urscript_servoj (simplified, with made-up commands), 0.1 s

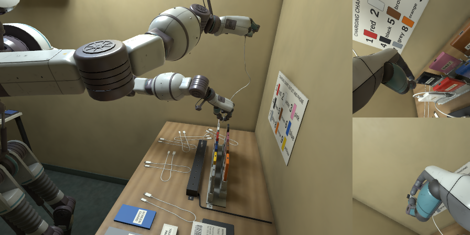R joints 106 16 -76 71 26 -54 142, 1001 105 677, 66 70 -27, 72 -69 -1, 3, tips 24 41 133, 27 71 136, 9 56 79. L joints 75 20 -55 68 16 -68 15, 967 150 246, 23 45 -86, -95 30 -10, 0, tips 22 -46 153, 25 -68 155, 8 -55 79. Torso joints 542. Base. Camera 611 -797 718, 9 89 -44, 100 -10 2
right: servoj([1.8499, 0.2738, -1.3330, 1.2449, 0.4566, -0.9499, 2.4763])
right: rq_move(250)
right: set_thumb([0.024, 0.041, 0.133])
right: set_index([0.027, 0.071, 0.136])
right: set_middle([0.009, 0.056, 0.079])
left: servoj([1.3097, 0.3411, -0.9670, 1.1867, 0.2782, -1.1880, 0.2665])
left: rq_move(255)
left: set_thumb([0.022, -0.046, 0.153])
left: set_index([0.025, -0.068, 0.155])
left: set_middle([0.008, -0.055, 0.079])
set_torso([0.542])
set_base([0.000, 0.000, 0.0000])

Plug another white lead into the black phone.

right: servoj([1.8438, 0.2316, -1.3411, 1.1506, 0.4380, -0.9010, 2.4727])
right: rq_move(255)
right: set_thumb([0.025, 0.049, 0.130])
right: set_index([0.028, 0.064, 0.132])
right: set_middle([0.009, 0.056, 0.078])
left: servoj([1.3286, 0.3057, -0.9711, 1.0804, 0.2696, -1.1157, 0.2520])
left: set_thumb([0.025, -0.059, 0.149])
left: set_index([0.027, -0.055, 0.151])
left: set_middle([0.008, -0.056, 0.078])
set_base([0.000, 0.000, -0.0003])
